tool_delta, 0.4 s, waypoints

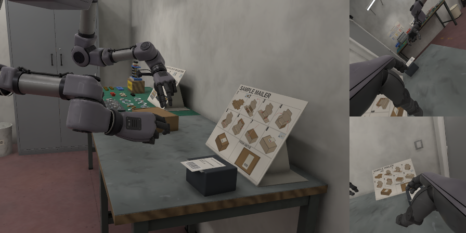R -64 240 851, 20 54 82, 97 -20 -11, 69, tips 15 4 125, 24 88 125, 5 88 126, -11 41 66, -27 37 60. L -33 226 1190, 22 95 -21, -21 26 94, 96, tips 15 12 123, 26 -104 125, 5 -106 126, -11 -40 66, -27 -37 59. Base. Camera 420, 1 23 97, 100 -3 0

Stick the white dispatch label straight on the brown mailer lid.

R482512486478471462468t500516500i498482500m500482500r500500499l500500500 L500500500500500500499t500500500i501498500m500501500r500500500l500500500 B500500500
